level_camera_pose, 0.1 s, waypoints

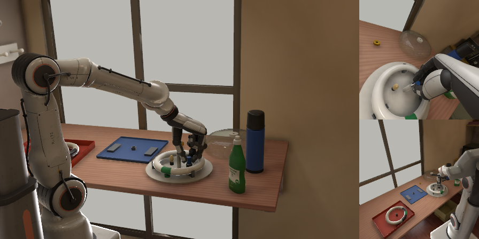R 13 612 1406, -1 100 0, 90 1 44, 8, tips 21 50 176, 34 79 178, 8 80 178, -15 60 79, -31 59 72. Base. Camera 1433, -1 31 95, 100 3 0
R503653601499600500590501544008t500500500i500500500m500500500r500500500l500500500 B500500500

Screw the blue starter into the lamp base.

R503653601499600499578501562014t500496500i500503500m500503500l501500500 B500499500
